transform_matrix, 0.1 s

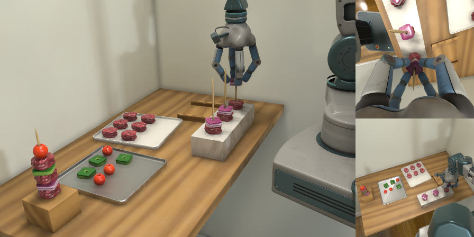R 426 -32 156, 0 -1 -100, 76 -65 0, 34, tips 0 -27 157, 26 0 157, 0 26 157, -27 0 157. Base. Camera -252 828 507, 68 -62 -40, -69 -72 -5
matrix: 0.652 0.758 -0.003 0.426 0.758 -0.652 -0.007 -0.032 -0.007 0.002 -1.000 0.156; gripper: 0.034; thumb: 0.000 -0.027 0.157; index: 0.026 0.000 0.157; middle: 0.000 0.026 0.157; ring: -0.027 0.000 0.157
base: 0.000 0.000 0.000

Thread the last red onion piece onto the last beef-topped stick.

matrix: 0.652 0.758 0.002 0.426 0.758 -0.652 -0.003 -0.033 -0.001 0.004 -1.000 0.125; gripper: 0.020; thumb: 0.000 -0.025 0.156; index: 0.021 0.000 0.155; middle: 0.000 0.021 0.155; ring: -0.021 0.000 0.155
base: 0.000 0.000 -0.001
